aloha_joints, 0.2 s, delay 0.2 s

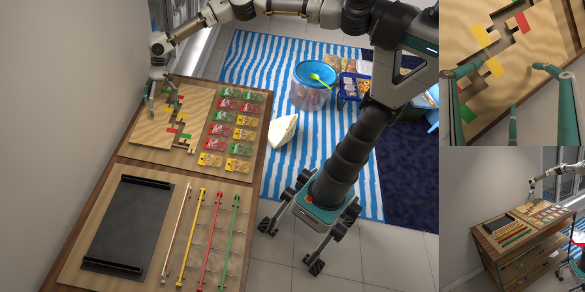R joints 61 76 -88 50 123 -56 -9, 456 -753 49, 29 17 -94, 84 -51 17, 132, tips 0 -78 200, 52 30 202, -66 42 200. Torso joints 442. Base. Camera 1006 80 1020, -47 -40 -79, -68 73 4
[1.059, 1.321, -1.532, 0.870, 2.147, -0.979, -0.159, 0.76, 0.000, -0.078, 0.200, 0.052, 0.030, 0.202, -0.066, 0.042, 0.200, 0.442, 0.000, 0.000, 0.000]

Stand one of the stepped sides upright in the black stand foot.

[1.175, 1.412, -1.507, 1.043, 2.005, -1.049, 0.000, 0.67, 0.000, -0.067, 0.201, 0.052, 0.031, 0.202, -0.054, 0.025, 0.202, 0.442, 0.000, 0.000, 0.000]
